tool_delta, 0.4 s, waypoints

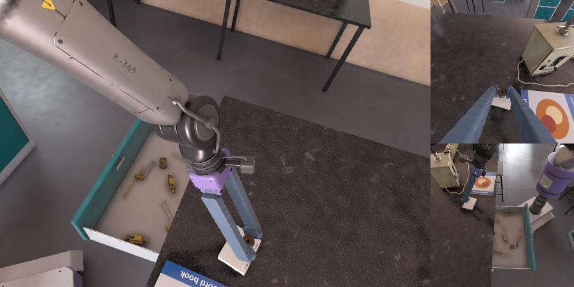R 181 710 230, 44 88 -19, -38 -1 -93, 31. Camera 1703, 11 80 60, 99 -13 0

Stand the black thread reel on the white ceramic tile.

R490499512500500500490
